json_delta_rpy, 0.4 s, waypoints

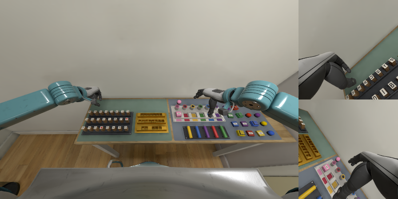R 399 -272 203, 0 -1 -100, 96 30 0, 96, tips 15 -12 123, 21 106 124, 4 106 125. L 450 286 163, 0 0 -100, -100 -1 0, 11, tips 15 -28 125, 15 -65 125, 6 -44 74. Base. Head 0 53. Camera 115 0 624, 61 0 -80, 0 -100 0

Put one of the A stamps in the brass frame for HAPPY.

{"right": {"position": {"x": -0.1, "y": 0.1, "z": -1.0}, "rotation": {"roll": 0.0, "pitch": 0.1, "yaw": 0.0}}, "left": {"position": {"x": 0.0, "y": -1.1, "z": -111.1}, "thumb": {"thumb_x": 0.1, "thumb_y": -0.1, "thumb_z": 0.0}, "index": {"index_x": -0.4, "index_y": -0.1, "index_z": 0.1}, "middle": {"middle_x": -0.1, "middle_y": 0.2, "middle_z": 0.5}}}
